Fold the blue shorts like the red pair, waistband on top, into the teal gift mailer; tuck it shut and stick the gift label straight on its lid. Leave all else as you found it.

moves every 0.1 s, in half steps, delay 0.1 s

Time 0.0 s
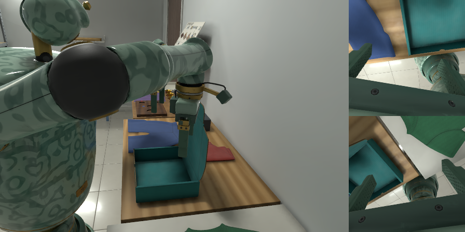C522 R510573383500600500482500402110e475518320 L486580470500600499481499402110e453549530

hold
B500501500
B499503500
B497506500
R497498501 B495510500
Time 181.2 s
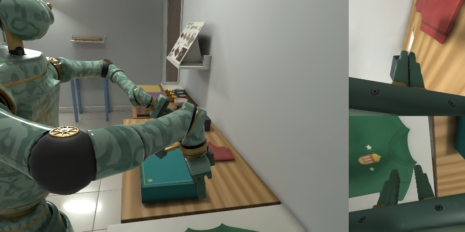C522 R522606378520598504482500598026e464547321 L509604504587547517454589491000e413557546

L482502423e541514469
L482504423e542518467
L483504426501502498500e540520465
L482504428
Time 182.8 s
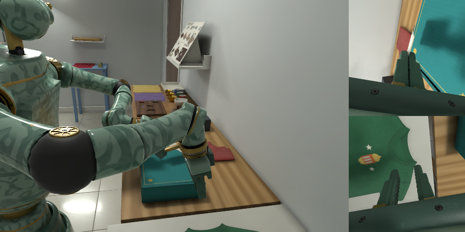C522 R522606378520598504482500598026e464547321 L496608452588544516457590492000e439575514

L490510461e510514465
L490508466501502498500
L492508471501502498500
L494506478
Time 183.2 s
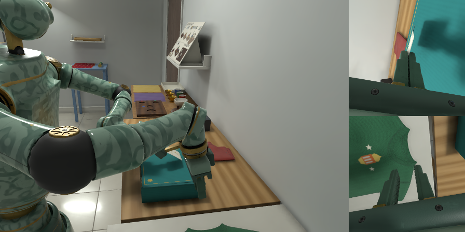C522 R522606378520598504482500598026e463547321 L494610443589543516457590492000e441579506

L495504485
L497502490
hold
L498500499
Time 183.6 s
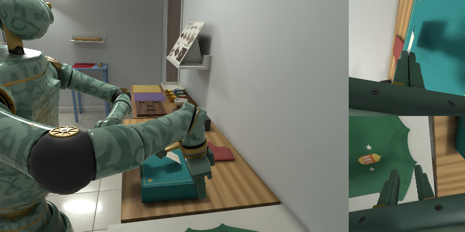C522 R522606378520598504482500598026e463547321 L493612438589543516458590493000e441581503

hold
L498500499501500498500
L500498500
hold
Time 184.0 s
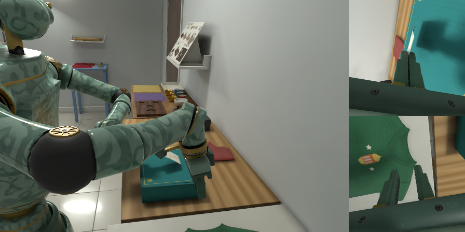C522 R522606378520598504482500598026e463547321 L493612438589542516459591493000e441581502

hold
hold
R497498503 L497500501
R496498509 L499502502
R496500516499500502500 L500502504
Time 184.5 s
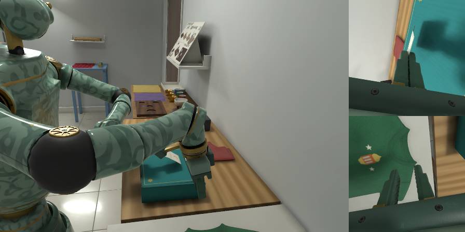C522 R522606378520598504482500598026e463547321 L493612438589542516459591493000e441581503

R495500522 L502504505
R493498527499500502500 L500506504
R492498531498500504500 L500506506
R491498537500500504500 L500506506
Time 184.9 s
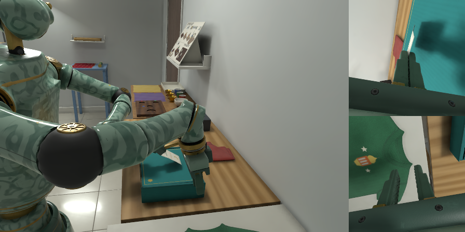C522 R521606382519598503482500598026e465547324 L494613439589542516459591493000e441581503

R491498542500500504500 L502506505
R491500544498500504500 L500506504
R490500546498500504500 L499506502
R488498549500500504500e513490538 L499506502
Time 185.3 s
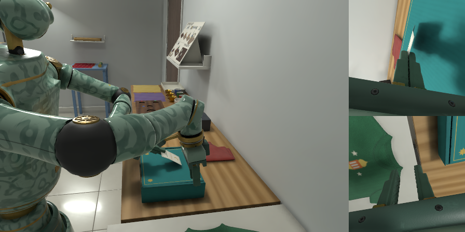C522 R519606391516599503482500598026e468546331 L494615440589542516459591493000e440581504

R488498549500500504500 L500506500
R490498550498500504500 L500506500
R491498548498500504500 L498506499
R489498547500500504500 L497504501
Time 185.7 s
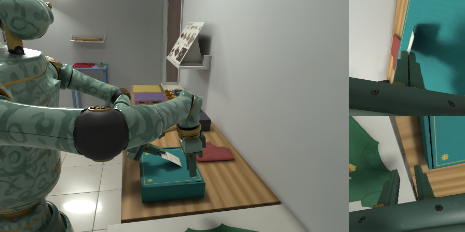C522 R517606402512599502482500598026e471545340 L494616440589542516459591493000e440582504

R490498546500500504500 L498504499
R490500541 L498506499
R491500537499500502500 L498506499
R492500536498500504500 L496504498
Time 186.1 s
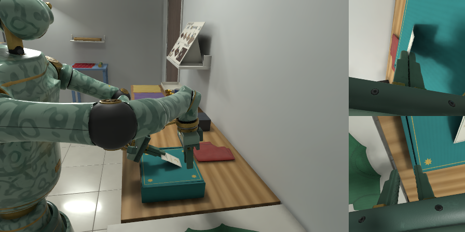C522 R515606412509600502482500598026e473545348 L494618440589542516459591493000e440582504

R492500536 L496504500
R491502537501498503500 L496506500
R489506539501498503497 L494506500501500498500
R489508539498500504500 L494506498e502500496
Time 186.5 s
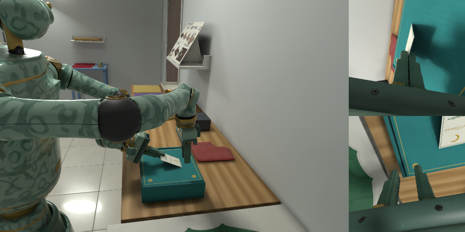C522 R514606419507600501482500598026e474545356 L494619440589542516459591493000e440583504

R489508537 L496506498501500498500
R489510537501500503500 L496506498499500497500
R489512539501500503500 L496506500499500497500
R489510539499500502500 L496506500502500496500
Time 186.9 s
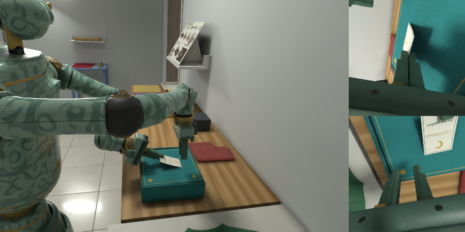C522 R511609428504600501482500598023e474547364 L493621440590540516460591493000e440584503

R489510537499500502500e496502537 L496506500502500496500
R489512532501500503500e496500535 L496506498
R490512530501500503500e495506533 L496506498502500496500
R491510527499500502500 L498506499
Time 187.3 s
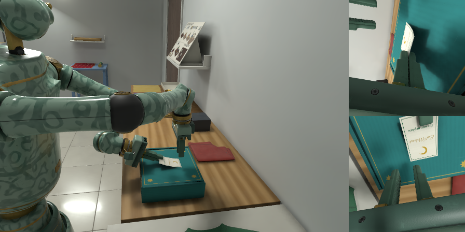C522 R509611436502600500482500598023e473548373 L492622440591538516462592493000e439585503

R490510524 L498506499
R494508521 L498504499499500497500
R496506516500500500500 L498504499
R495504511
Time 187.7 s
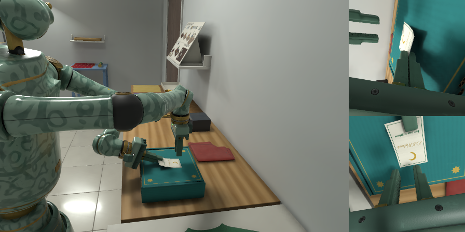C522 R507614441501600500482500598023e472550379 L492623440592536516464593493000e439586502

R497502507 L497502501
hold
hold
L500498500
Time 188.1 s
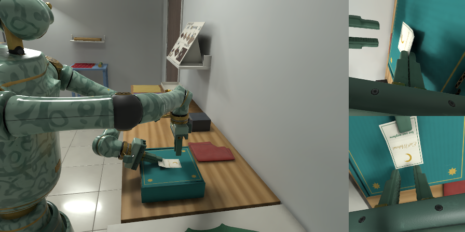C522 R507615443500600500482500598023e471550381 L492624440592536516464593493000e438587502

R498498499499500502500
hold
hold
R498504499
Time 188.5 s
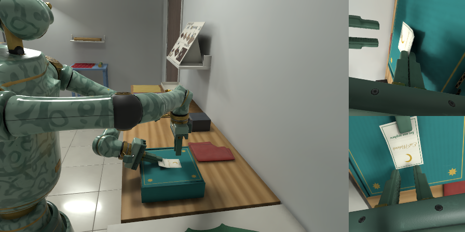C522 R507614443500600500482500598023e471550381 L492624440592536516464593493000e438586502

R497510501
R497518501
R497522501
R496524500
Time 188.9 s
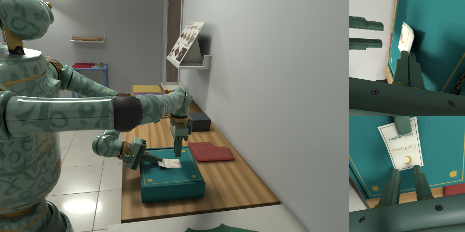C522 R506617443499600500482500598023e471552381 L492624440592536516464593493000e438586502

R495526502
R497522503
R497518501
R498514499
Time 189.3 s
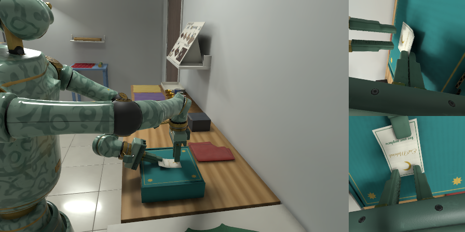C522 R506622444500600500482500598023e470555382 L492624440592536516464593493000e438586502

R498510499
R498508499
R500508500
R500506500
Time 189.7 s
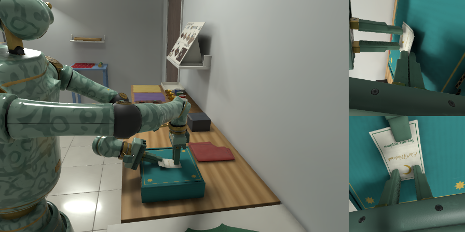C522 R506625444500600500482500598023e470557382 L492624440592536516464593493000e438586502

R497506501
R498504499
R498504499
R500504500
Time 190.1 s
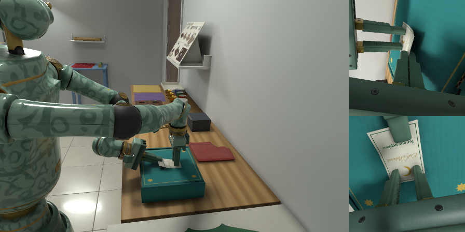C522 R506626444500600500482500598022e470558382 L492624440592536516464593493000e438586502

hold
hold
L500496500
L500494500
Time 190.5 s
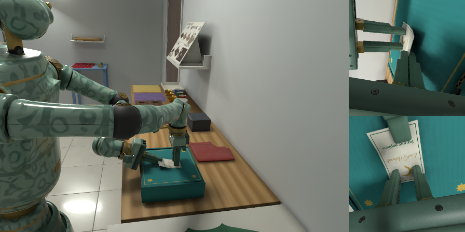C522 R506627444500600500482500598022e470558382 L492624440592536516465593493000e438586502

L502492501
L502494501501500498515
L500496500
L500496500
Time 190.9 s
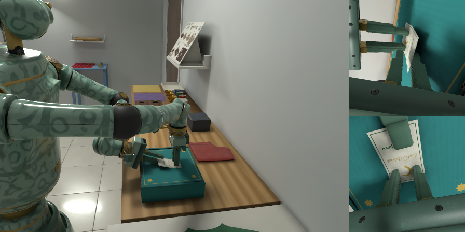C522 R506627444500600500482500598022e470558382 L492623440592535516465594493015e439586503

L498496499
L494498500
L486500497
L483498495
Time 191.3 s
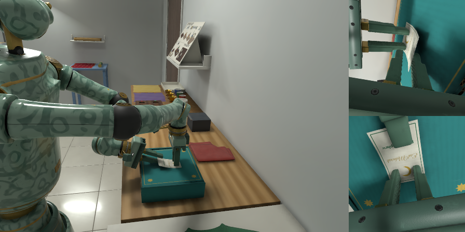C522 R506627444500600500482500598022e470558382 L491622440592535517465594493015e438586503

L478498495e497508497
L478498495
L478496495
L478496495
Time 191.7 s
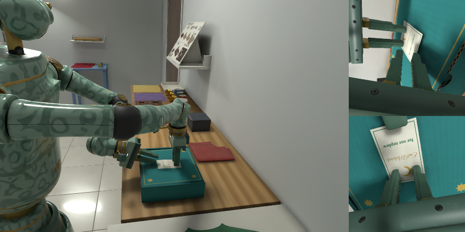C522 R506627444500600500482500598022e470558382 L487622439592535516465594493015e437588502

L480498496502500501500
L484498498502500501504
L488494504500500500500
L487492510499500502500
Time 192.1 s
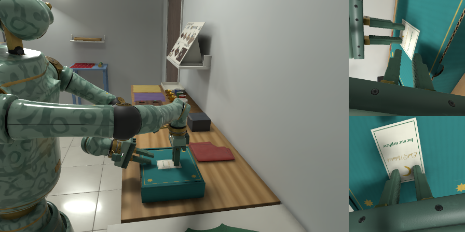C522 R506627444500600500482500598022e470558382 L483621439592536517465593494019e435592502

L486490518498500504500
L487486527498500504505
L486484535500500506500
L485482541499500508503e490484541
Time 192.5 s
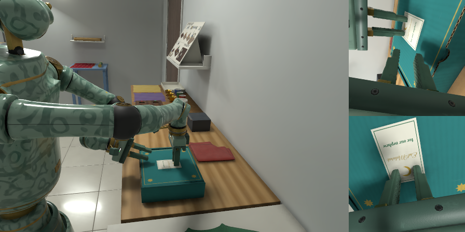C522 R506627444500600500482500598022e470558382 L480619443591539516462592493024e433592507

L486480544499498508500e491478544
L485482546499498508503
L488484545499500508500
L490484546499500508504
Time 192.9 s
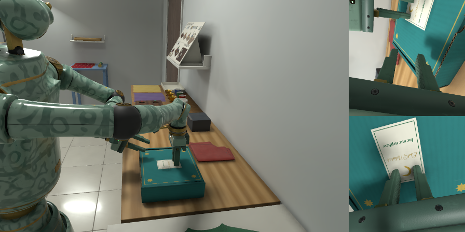C522 R506627444500600500482500598022e470558382 L477615452588544516457590492030e431588516

L492486546499498508500
L492486546498498510504
L494488552497500512500e479454552
L496486557497500512505e475446555
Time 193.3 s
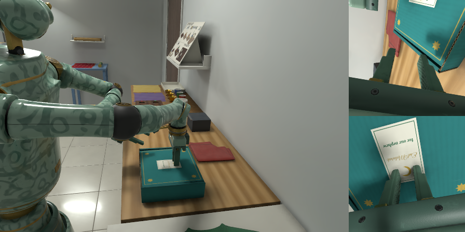C522 R506627444500600500482500598022e470558382 L474612463585551515450586491038e426582527

L495486559497500514500e466448555
L495486559497500514504e459450552
L497486561497498514500
L497486559496498516504
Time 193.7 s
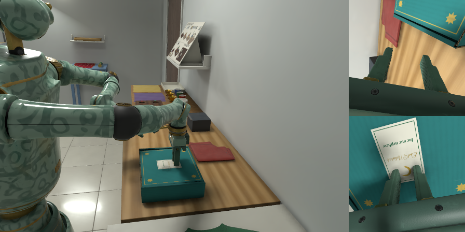C522 R506627444500600500482500598022e470558382 L474609476579559514442581490047e419570539

L498490553498500514500
L499490549499500513504
L499490545497500512500
L498492536496500509505
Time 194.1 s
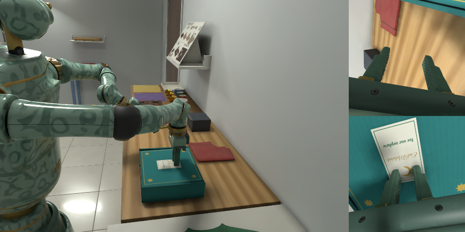C522 R506627444500600500482500598022e470558382 L474607487574566513435575488055e408562548

L500496526498500506500
L500496515500500504500
L500498506
hold
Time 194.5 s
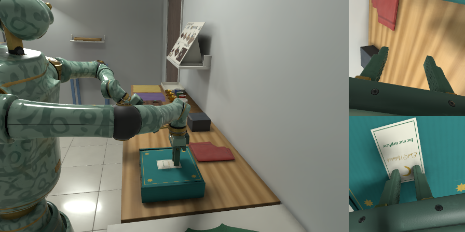C522 R506627444500600500482500598022e470558382 L474606493570571512430571488060e402559551

L500500500
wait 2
R498500499 L500500500
R498494499
R496488498
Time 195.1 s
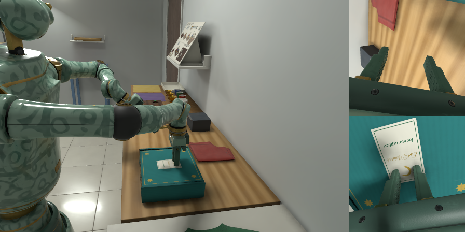C522 R506627444500600500482500598022e470558382 L474606493570571512430571488060e402559551

R493486497
R484492496
R476498495
R472498495e506488481
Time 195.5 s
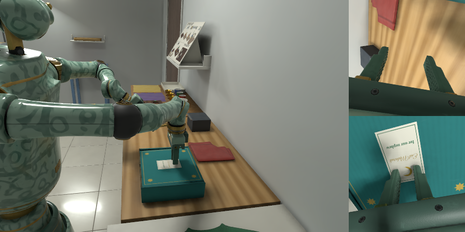C522 R504625443500600500482500598023e471557380 L474606493570571512430571488060e402559551

R474498496e503488482
R482502497e502496490
R490506498e500502494
R496508498e499504497
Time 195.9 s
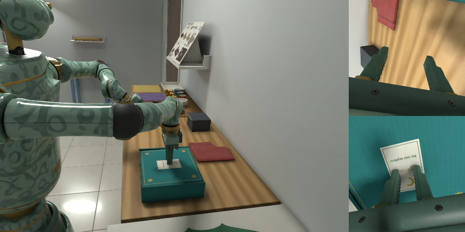C522 R499625443500600500482500598023e472555377 L474606493570571512430571488060e402559551

R498510499
R496510498
R496508498
hold
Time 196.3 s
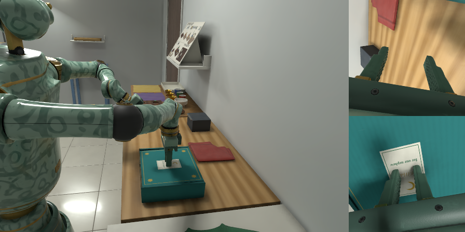C522 R498627442500600500482500598023e472556377 L474606493570571512430571488060e402559551

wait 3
R498500499
R496494498
R494490498500500500500
R493488497
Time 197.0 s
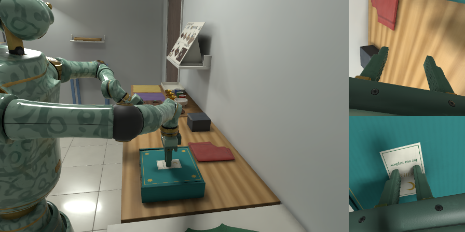C522 R498626442500600500482500598023e472556377 L474606493569571512430571488060e402559551

R484492498
R476496496
R470498494
R473498493
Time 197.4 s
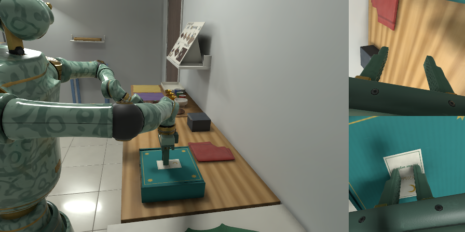C522 R495625442500600500482500598023e472554374 L474606493570571512430571488060e402559551

R483502495
R490506498
R494510500
R498510499
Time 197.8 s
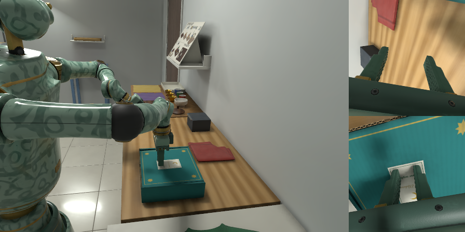C522 R491625441500600500482500598023e473554372 L474606493570571512430571488060e402559551

R498508499
R498506499
hold
hold
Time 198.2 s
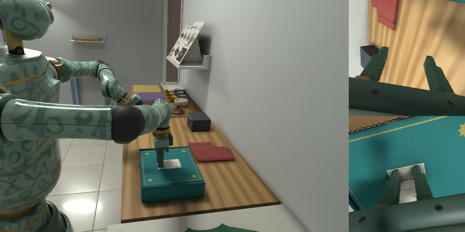C522 R490627441500600500482500598022e473555372 L474606493570571512430571488060e402559551

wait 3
R498498499499500502504
R499488497499500502506
R499474497
R502464496
